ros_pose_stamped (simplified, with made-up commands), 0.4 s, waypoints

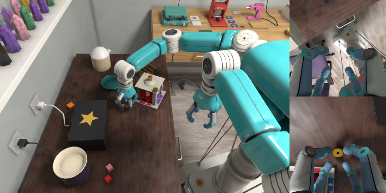R 542 -361 34, 0 0 -100, 13 -99 0, 33, tips 0 -24 123, 23 0 123, 0 23 123, -23 0 123. L 358 -41 262, 0 1 -100, 0 -100 -1, 49, tips 0 32 123, 31 0 123, 0 -31 123, -31 0 123. Camera 650 272 775, -20 -65 -73, -96 29 1
right_pose: {position: {x: 0.5419, y: -0.3605, z: 0.0343}, orientation: {x: 0.998, y: 0.065, z: 0.000, w: 0.000}}
right_gripper: {position: 0.0334}
right_thumb: {thumb_x: 0.0000, thumb_y: -0.0235, thumb_z: 0.1229}
right_index: {index_x: 0.0234, index_y: 0.0000, index_z: 0.1233}
right_middle: {middle_x: 0.0000, middle_y: 0.0233, middle_z: 0.1228}
right_ring: {ring_x: -0.0235, ring_y: 0.0000, ring_z: 0.1230}
left_pose: {position: {x: 0.3577, y: -0.0414, z: 0.2623}, orientation: {x: -1.000, y: 0.000, z: -0.001, w: 0.003}}
left_gripper: {position: 0.0495}
left_thumb: {thumb_x: 0.0000, thumb_y: 0.0316, thumb_z: 0.1232}
left_index: {index_x: 0.0313, index_y: 0.0000, index_z: 0.1231}
left_middle: {middle_x: 0.0000, middle_y: -0.0313, middle_z: 0.1232}
left_ring: {ring_x: -0.0313, ring_y: 0.0000, ring_z: 0.1232}

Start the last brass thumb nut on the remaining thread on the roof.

right_pose: {position: {x: 0.5423, y: -0.3606, z: 0.0155}, orientation: {x: 0.998, y: 0.066, z: 0.000, w: 0.001}}
right_gripper: {position: 0.0253}
right_thumb: {thumb_x: 0.0000, thumb_y: -0.0195, thumb_z: 0.1229}
right_index: {index_x: 0.0189, index_y: 0.0000, index_z: 0.1233}
right_middle: {middle_x: 0.0000, middle_y: 0.0198, middle_z: 0.1228}
right_ring: {ring_x: -0.0190, ring_y: 0.0000, ring_z: 0.1230}
left_pose: {position: {x: 0.3576, y: -0.0415, z: 0.2623}, orientation: {x: -1.000, y: 0.000, z: -0.001, w: 0.003}}
left_gripper: {position: 0.0497}
left_thumb: {thumb_x: 0.0000, thumb_y: 0.0312, thumb_z: 0.1228}
left_index: {index_x: 0.0315, index_y: 0.0000, index_z: 0.1233}
left_middle: {middle_x: 0.0000, middle_y: -0.0315, middle_z: 0.1233}
left_ring: {ring_x: -0.0315, ring_y: 0.0000, ring_z: 0.1233}
